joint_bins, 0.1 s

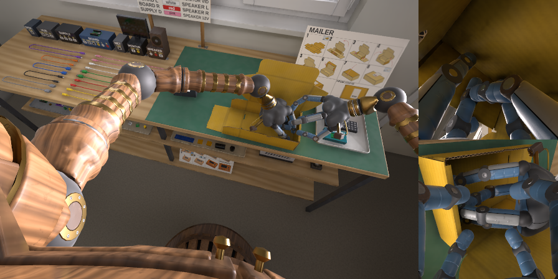R joints 65 61 -90 94 104 -70 -22, 668 -200 876, 1 75 -67, 72 46 52, 79, tips 0 -46 177, 52 0 179, 0 52 179, -50 4 178. L joints 20 69 -101 83 88 -44 -32, 676 -179 788, 1 -60 -80, 1 80 -60, 0, tips 0 -21 158, 32 -5 190, -1 -28 188, -33 -4 190. Torso joints 314. Base. Camera 98 17 1543, 50 14 -85, 26 -97 0

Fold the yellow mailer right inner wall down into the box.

128 127 128 127 128 128 127 113 128 127 128 128 128 128 128 128 128 128 128 128 128 128 128 128 128 128 128 12 128 127 129 128 128 128 128 128 128 128 128 128 128 128 128 128
